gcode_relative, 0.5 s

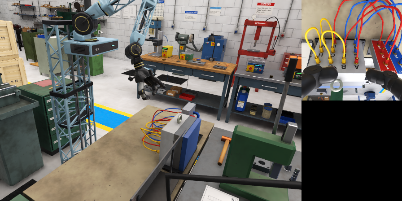R 587 -145 306, 44 -3 -90, 15 99 4, 45, tips 0 -35 158, 30 125 157, 0 33 160, -30 125 156. Base. Camera 926 -1160 746, -29 87 -40, 94 34 5

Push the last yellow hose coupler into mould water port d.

G91 G1 X-9.2 Y16.7 Z10.2 A-1.5 B0.0 C-0.2 S44.9
